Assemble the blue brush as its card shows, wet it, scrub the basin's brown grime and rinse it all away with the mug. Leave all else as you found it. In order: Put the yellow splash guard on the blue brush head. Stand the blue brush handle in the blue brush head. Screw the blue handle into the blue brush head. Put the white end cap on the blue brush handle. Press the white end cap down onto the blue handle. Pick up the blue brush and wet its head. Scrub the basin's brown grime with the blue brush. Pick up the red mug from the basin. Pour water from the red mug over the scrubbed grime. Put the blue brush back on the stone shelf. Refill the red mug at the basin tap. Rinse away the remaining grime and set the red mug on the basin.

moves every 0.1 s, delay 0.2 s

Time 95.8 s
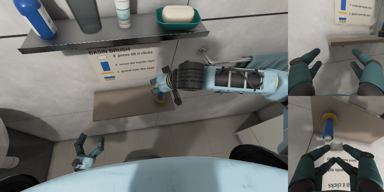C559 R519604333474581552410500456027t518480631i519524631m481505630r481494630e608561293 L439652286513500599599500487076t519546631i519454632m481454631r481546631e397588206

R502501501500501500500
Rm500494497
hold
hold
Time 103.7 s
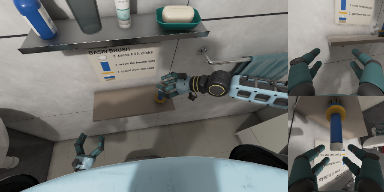C559 R524608334427556538452498412056t518465631i519537631m481528631r481472631e623553272 L439652286512500599599500488076t519546631i519454632m481454631r481546631e397588206

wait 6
R500501499
R500509498498500497500
R500519498496500494500
R500526498494499488500
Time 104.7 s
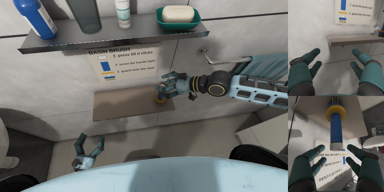C559 R524609334427556538452498412053t518466631i519535631m481534631r481467631e623553272 L439652286512500599599500488076t519546631i519454632m481454631r481546631e397588206

R500527499492499484500
R500524499490500481500
R499521499490500480500
R499517499490500480500e482504528
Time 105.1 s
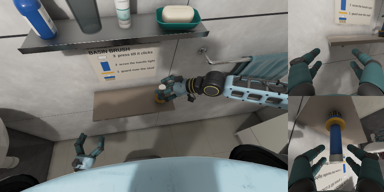C559 R524617334433567534453497412053t518466631i519535631m481534631r481467631e621555276 L439652286512500599599500488076t519546631i519454632m481454631r481546631e397588206

R499515499489500480500e481502529
R500512500489500480500
R500511499489499480500
R500509499490499480500
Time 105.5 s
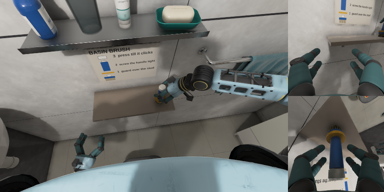C559 R524624334451584524452497412053t518466631i519535631m481534631r481467631e616557285 L439652286512500599599500488076t519546631i519454632m481454631r481546631e397588206

R499508499490499480500
R499506499490499480500
R499505499489499480500
R500503498490500482500
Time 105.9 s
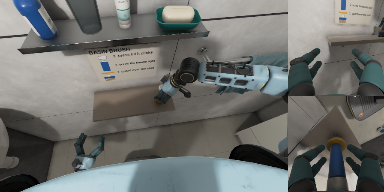C559 R525628333473595512452497412053t518466631i519535631m481534631r481467631e607558295 L439652286512500599599500488076t519546631i519454632m481454631r481546631e397588206

R500501498492500484500
R500500499495500490500
hold
hold
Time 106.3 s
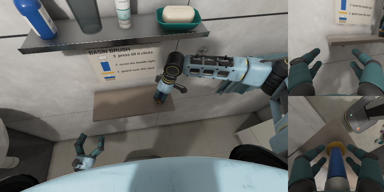C559 R525630333494600500452497412053t518466631i519535631m481534631r481467631e597558303 L439652285512500599599500488076t519546631i519454632m481454631r481546631e397588206

hold
hold
hold
hold
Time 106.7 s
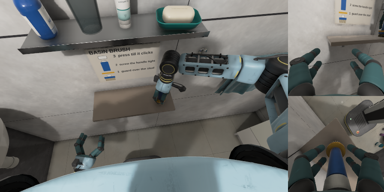C559 R525630333499600498452497412053t518466631i519535631m481534631r481467631e594558305 L439652285512500599599500488076t519546631i519454632m481454631r481546631e397588206

R501500499
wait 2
R501501499
R500502500
R500503500
R500504499
R501504499
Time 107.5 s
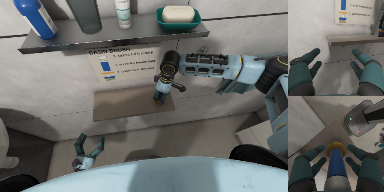C559 R525630333499600498452497412053t518466631i519535631m481534631r481467631e594558305 L439652285512500599599500488076t519546631i519454632m481454631r481546631e397588206

R501503499
R501503499
R501504499
R501504499
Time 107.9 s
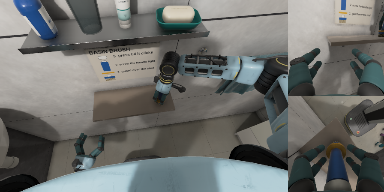C559 R525631333499600498452497412053t518466631i519535631m481534631r481467631e594559305 L439652285512500599599500488076t519546631i519454632m481454631r481546631e397588206

R501505499
R501506499
R501507499
R501508499
hold
R501509499
R501510499
R501511499
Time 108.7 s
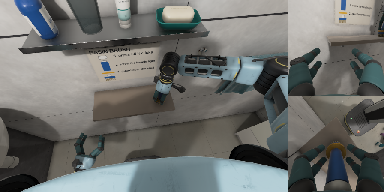C559 R525632334498600498452498412053t518466631i519535631m481534631r481467631e594559305 L439652286512500599599500488076t519546631i519454632m481454631r481546631e398588207

R502512499
R502513499
R502514499
R502514499
R501501501500500500500
R501501500499500499500
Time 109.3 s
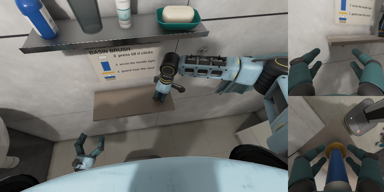C559 R525632334498600499452498412053t518466631i519535631m481534631r481467631e594559305 L439652286512500599599500488076t519546631i519454632m481454631r481546631e398588207

hold
hold
hold
hold
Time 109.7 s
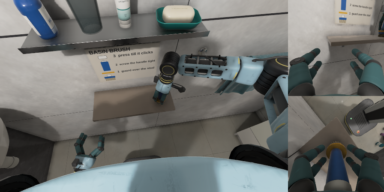C559 R525632334498600498452497412053t518466631i519535631m481534631r481467631e594559305 L439652286512500599599500488076t519546631i519454632m481454631r481546631e397588206

R501502500500500500500
R501500499501500501500t500505500i500495500m500495500r500505500
R501497499502500503500
R501495498504500507500t500505500i500495500m500495500r500505500
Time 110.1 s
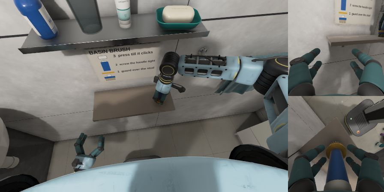C559 R525632334498600498452498412053t518466631i519535631m481534631r481467631e594559305 L439652286512500599599500488076t519546631i519454632m481454631r481546631e397588207

R501495498507500512500t500505500i500494500m500495500r500505500
R501496497510500514500t500501500i500498500m500498500r500502500
R500498497510500515500t500504499i500493498m500493498r500507498
R500498498508500512500t500502500i500497500m500497500r500502500
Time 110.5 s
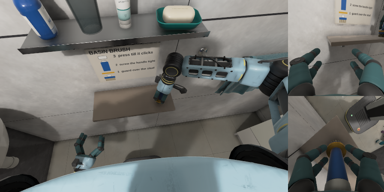C559 R525630333491600503452498412041t518472631i519529632m481529631r481472631e598559302 L439652285512500599599500488076t519546631i519454632m481454631r481546631e397588206

R500499499t500504499i500493499m500494499r500506499
R500499499502500503500t500501500i500500501m500501500r500499500
Ri500501500m500501500r500499500
R500500499
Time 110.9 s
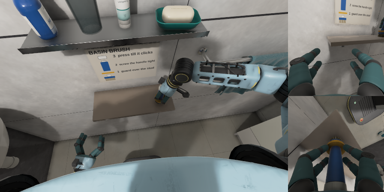C559 R524630333477597512452500412033t518475631i519524631m481524631r481476631e605559296 L439652286512500599599500488076t519546631i519454632m481454631r481546631e397588206

hold
Rt500504500i500495500m500496500r500504500
Ri500495500
Rt500504500i500495500
Rt500504500i500495500m500496500r500504500
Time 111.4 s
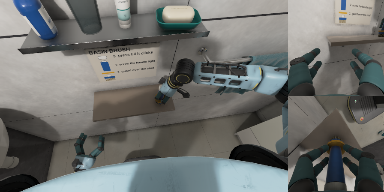C559 R525630333476596513452500412031t518476631i519524631m481524631r481476631e606559296 L439652285512500599599500488076t519546631i519454632m481454631r481546631e397588206

Rt500504500i500495500m500496500r500504500
Rt500504500i500495500
Rt500504500i500495500m500496500r500504500
Rt500504500i500495500m500496500r500504500
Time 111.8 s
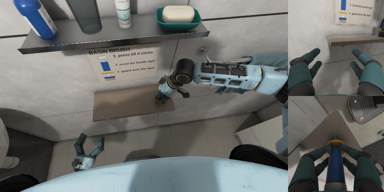C559 R525630333476596513452500412019t518482631i519517631m481519631r481481631e606559296 L439652285512500599599500488076t519546631i519454632m481454631r481546631e397588206

Rt500504500i500495500r500499500
Rt500504500i500495500m500501500
Rt500504500i500499500
Rt500507497i500488495m500487495r500514496
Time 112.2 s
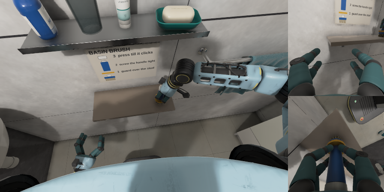C559 R525630333476596513452500412009t518486631i519512631m481516631r481483631e606559296 L439652285512500599599500488076t519546631i519454632m481454631r481546631e397588206

Rt500514493i500477487m500475489r500526489
Rt500515491i500475485m500472486r500528486
Rt500512494
Ri500480488m500475487
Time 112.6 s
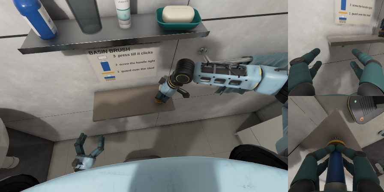C559 R525630333476596513452500412000t519492629i519506629m481514630r481485630e606559296 L439652285512500599599500488076t519546631i519454632m481454631r481546631e397588206

hold
hold
R501490497500501500500
R501482494501504500500
R501477490501510501500
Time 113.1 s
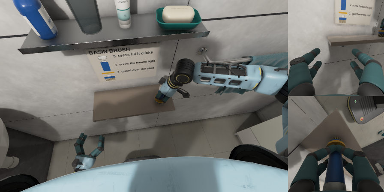C559 R525630333476596513452500412000t519494628i519505629m481513630r481485630e606559296 L439652285512500599599500488076t519546631i519454632m481454631r481546631e397588206

R502478488502516502500
R502481486502520502500t499512493i500477485m500472484r500529484
R502483486502521502500t499515492i500474482m500469481r500532481
R501485487502521502500t499517490i500471479m500467478r500535478
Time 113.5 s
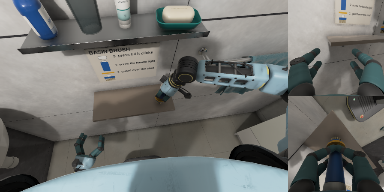C559 R525623331477596516444500417000t519494628i519505629m481513630r481485630e608557294 L439652285512500599599500488076t519546631i519454632m481454631r481546631e397588206

R501486487502521502500m500467478
R502486487502521502500
R502485487501521502500
R502486487501520502500e498496502
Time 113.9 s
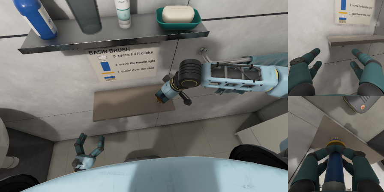C559 R525618326480595525424501435000t519494628i519505629m481512630r481485630e610557293 L439652286512500599599500488076t519546631i519454632m481454631r481546631e397588206

R501488489501517501500
R500492492501511501500
R500496496
hold
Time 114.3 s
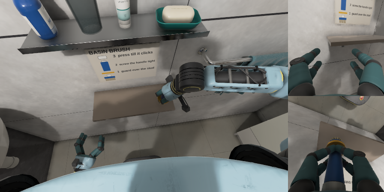C559 R526613322485594530411500455000t519494628i519505629m481512630r481485630e610556293 L439652286512500599599500488076t519546631i519454632m481454631r481546631e397588206

hold
hold
Re500506498
Re500516495
Re498525493
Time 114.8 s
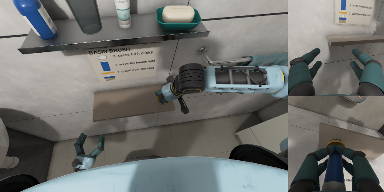C559 R526612322485594532409500459000t519494628i519505629m481512630r481485630e609556293 L439652286512500599599500488076t519546631i519454632m481454631r481546631e397588206

Re497530491
Re497532489
Re494533488
Re492534487
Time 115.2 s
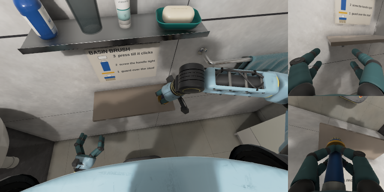C559 R526612322486594531409500459000t519494628i519505629m481512630r481485630e609563291 L439652286512500599599500488076t519546631i519454632m481454631r481546631e397588206

Re491532487
hold
hold
hold
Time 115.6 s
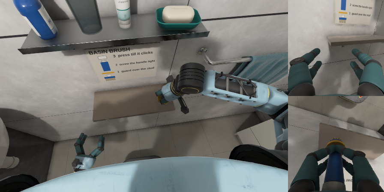C559 R526612322485594531409500459000t519494628i519505629m481512630r481485630e607574287 L439652286512500599599500488076t519546631i519454632m481454631r481546631e397588206

hold
hold
B497502508
B492506523
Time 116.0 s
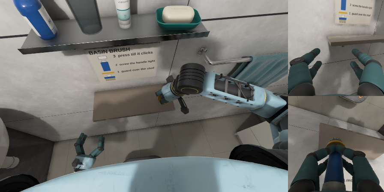C559 R526613322486594531409500459000t519494628i519505629m481512630r481485630e606577286 L439652286512500599599500488076t519546631i519454632m481454631r481546631e397588206

B485510539
B480513553
B476516562
B475517567
